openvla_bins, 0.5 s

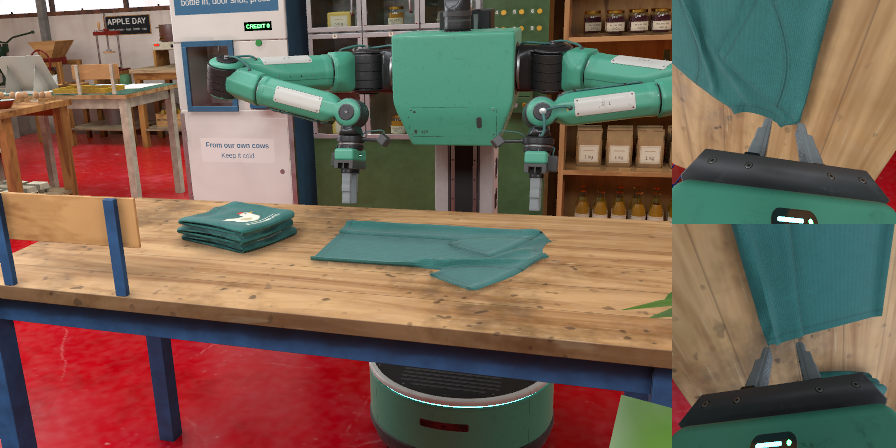R 34 -63 1788, -2 100 6, -33 5 -94, 36. L 452 -42 1648, -3 100 6, 33 -5 94, 36. Base. Camera 532, -5 -96 -29

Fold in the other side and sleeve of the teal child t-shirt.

121 115 106 144 129 124 83 121 115 106 144 129 123 82 128 128 128
